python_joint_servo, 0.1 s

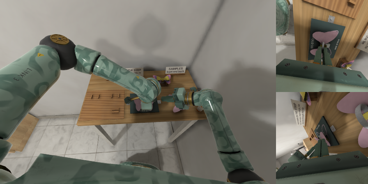R joints 17 18 -14 104 89 -87 -116, 472 -94 73, 27 78 -57, -20 -53 -82, 0. L joints 95 8 -117 101 87 -82 45, 445 9 59, 31 4 -95, 94 13 32, 6. Torso joints 337. Base. Head 7 53. Camera 140 9 559, 60 7 -80, 12 -99 0
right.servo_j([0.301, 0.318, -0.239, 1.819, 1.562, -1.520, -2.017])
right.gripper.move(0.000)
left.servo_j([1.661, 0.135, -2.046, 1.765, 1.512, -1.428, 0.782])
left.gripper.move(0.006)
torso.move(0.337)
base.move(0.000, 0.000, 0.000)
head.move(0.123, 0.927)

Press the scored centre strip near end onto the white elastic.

right.gripper.move(0.005)
left.servo_j([1.662, 0.135, -2.045, 1.765, 1.513, -1.429, 0.780])
left.gripper.move(0.005)
head.move(0.121, 0.926)
